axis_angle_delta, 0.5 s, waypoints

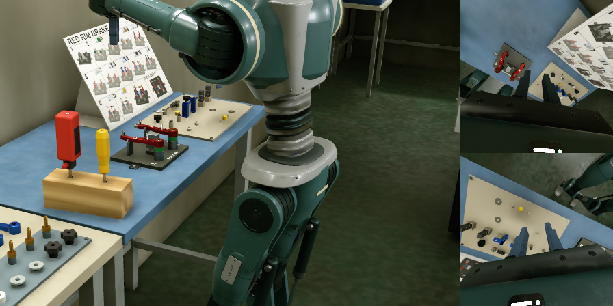R 359 -286 137, -15 -8 -99, -72 69 5, 34. L 539 -33 286, 0 0 -100, 54 -84 -1, 25. Base. Camera -663 1384 734, 46 -80 -39, -86 -52 4

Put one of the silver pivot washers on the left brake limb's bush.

right position: 6.1 -8.3 -4.4; rotation: 0.18 -0.10 0.98 41.8
left position: -5.5 8.9 0.1; rotation: 0.00 0.00 1.00 16.8
base: 0.0 0.0 0.0
